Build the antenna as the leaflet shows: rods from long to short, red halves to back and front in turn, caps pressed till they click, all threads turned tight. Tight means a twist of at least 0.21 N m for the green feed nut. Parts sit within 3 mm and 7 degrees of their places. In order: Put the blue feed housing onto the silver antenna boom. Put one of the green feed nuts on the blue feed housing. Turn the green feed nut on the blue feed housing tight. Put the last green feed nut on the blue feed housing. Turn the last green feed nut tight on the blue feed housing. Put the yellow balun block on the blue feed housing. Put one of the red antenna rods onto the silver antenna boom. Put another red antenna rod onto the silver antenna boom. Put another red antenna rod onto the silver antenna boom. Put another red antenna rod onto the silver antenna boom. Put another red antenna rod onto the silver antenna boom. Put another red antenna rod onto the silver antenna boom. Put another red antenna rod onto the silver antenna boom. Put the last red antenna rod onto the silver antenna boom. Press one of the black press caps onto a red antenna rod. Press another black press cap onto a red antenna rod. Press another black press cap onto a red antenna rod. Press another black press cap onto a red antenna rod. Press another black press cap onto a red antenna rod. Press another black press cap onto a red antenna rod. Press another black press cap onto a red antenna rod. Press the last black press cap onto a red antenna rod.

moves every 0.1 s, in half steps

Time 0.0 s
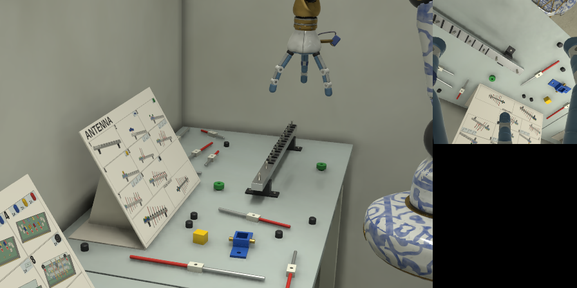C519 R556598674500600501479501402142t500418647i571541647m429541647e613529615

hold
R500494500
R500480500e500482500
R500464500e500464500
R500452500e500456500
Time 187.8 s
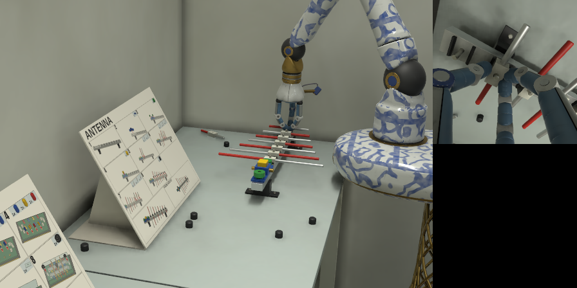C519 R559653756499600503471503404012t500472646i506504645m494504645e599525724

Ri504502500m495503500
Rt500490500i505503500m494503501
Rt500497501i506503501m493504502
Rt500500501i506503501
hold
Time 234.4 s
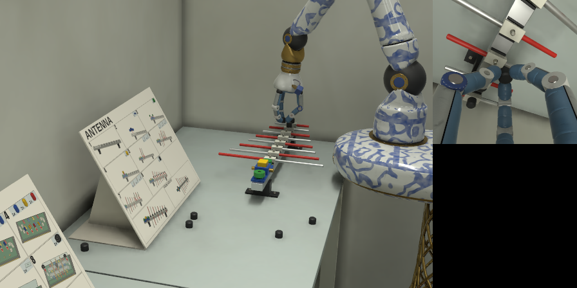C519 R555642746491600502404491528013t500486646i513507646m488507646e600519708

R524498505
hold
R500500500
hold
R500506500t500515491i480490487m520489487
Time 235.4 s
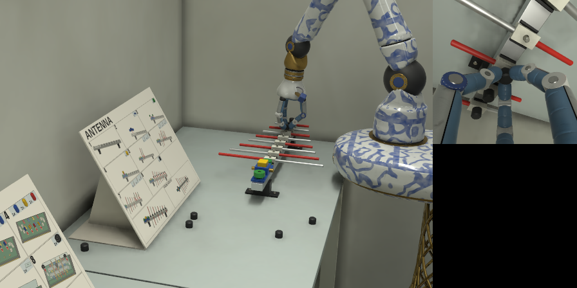C519 R557648747492600503404491528011t500488645i512508645m488507646e597521710

R500514500
R500508500
hold
hold
R500506502
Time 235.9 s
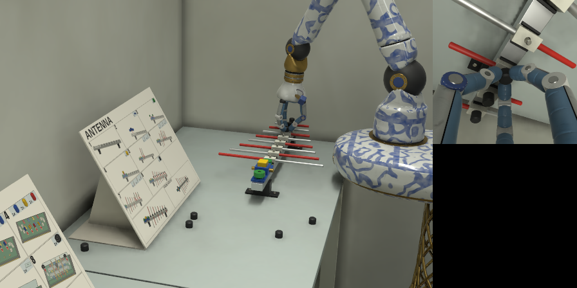C519 R557650746492600503404491528011t500488645i512508645m488507646e596521711

R500510502
R500512500
R498514502
R498514502
R498512502
R498506502
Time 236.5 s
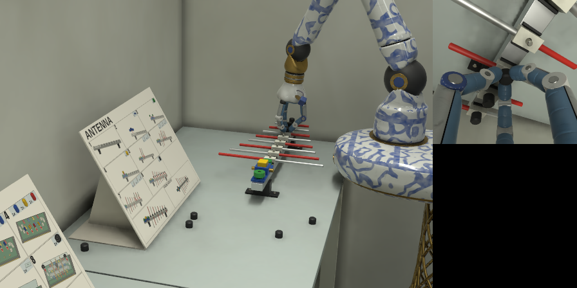C519 R557651746492600503404491528011t500488645i512508645m488507645e596522712

R498498502
R498494502
R498492502
R500492502
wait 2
Rt500511495i486492492m515492492
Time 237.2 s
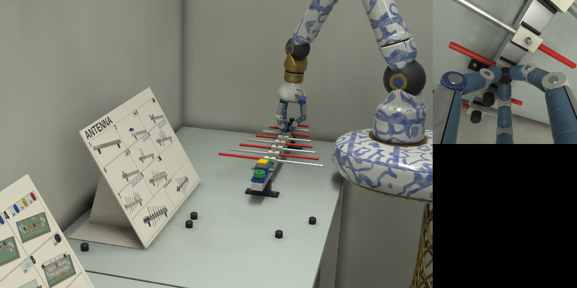C519 R557650746492600503404492528011t500487645i513507645m488506646e596522711

Rt500501500i499500500m501500500
Rt500499500i501500500m499500500
R500494500t500499499i501501499m499501499
Rt500499499i501501499m499501499
Rt500498499i501501499m498501499
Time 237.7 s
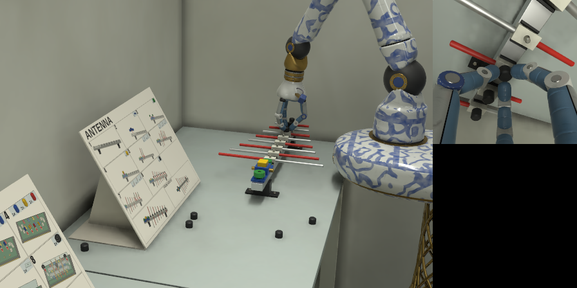C519 R557649747492600503404491528016t500484646i515508646m486507646e597521711

Rt500497499i502502500m497502500
Rt500498500i501501500m497502500
Rt500497501i502501501m497502501
Rt500497501i502501501m497502501
R500484496
R502452488t500498501
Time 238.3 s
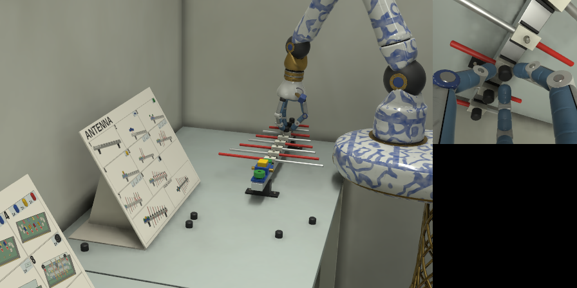C519 R557648746492600503404491528026t500479646i518510646m482510646e598521710

R499440462i501501500
R492454422500502498500
R486474392
R481488380498500496500
R481496380
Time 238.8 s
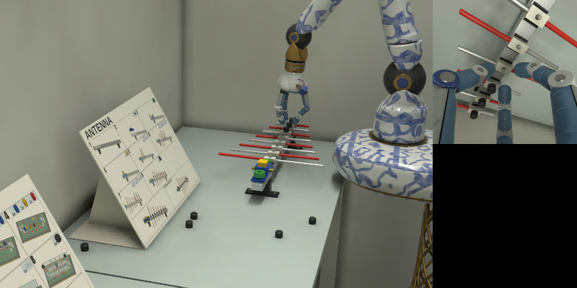C519 R555637728492600504405492529027t500478647i519511646m481510646e607515697

R479500380
R481502376498500496500
R485502376
R489506378
R495510378498500498500
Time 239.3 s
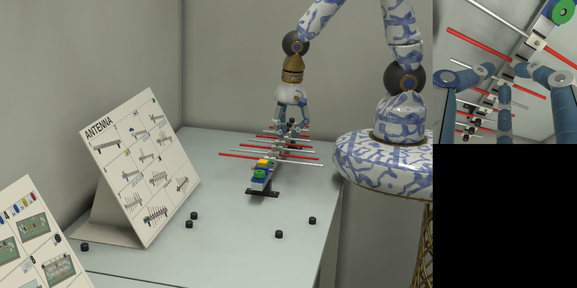C519 R550638695495600503404494529027t500478647i519511646m481510646e607515689

R501512376496500496500
R507516378
R515522380
R520524382498500498500
R522524382
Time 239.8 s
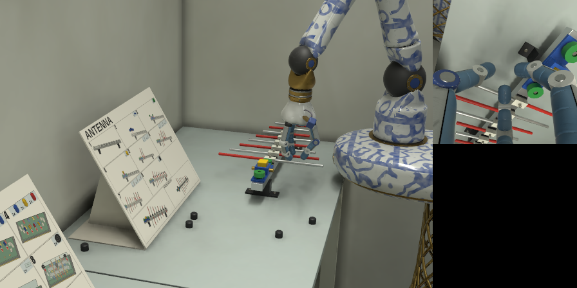C519 R552643659497600502404497529027t500478647i519511646m481510646e601517680

R523526379496498498500
R526526381496498498500
R524526385498500496500
R520524398
R516520416
